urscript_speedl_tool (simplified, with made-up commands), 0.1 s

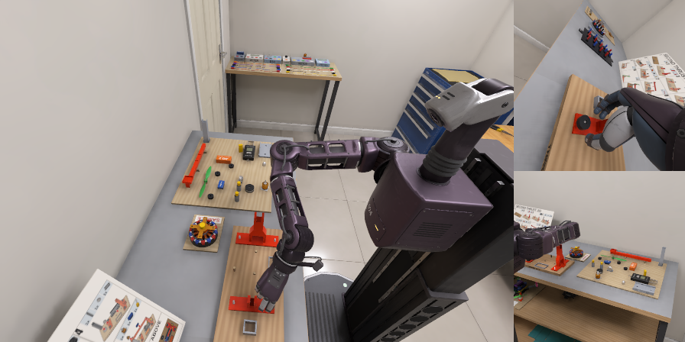R 65 696 256, -12 99 7, -51 0 -86, 34, tips 12 16 104, 20 63 105, 5 63 106, -8 34 55, -18 33 50. Base. Camera 1614, 3 66 75, 100 -4 0

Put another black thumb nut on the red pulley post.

speedl(in_tool([-0.186, -0.085, -0.063, 0.06, 0.11, 0.12]), a=5)
rq_move(147)
set_thumb([0.000, 0.000, 0.000])
set_index([0.000, 0.000, 0.000])
set_middle([0.000, 0.000, 0.000])
set_ring([0.000, 0.000, 0.000])
set_little([0.000, 0.000, 0.000])
set_base([0.000, 0.000, 0.00])
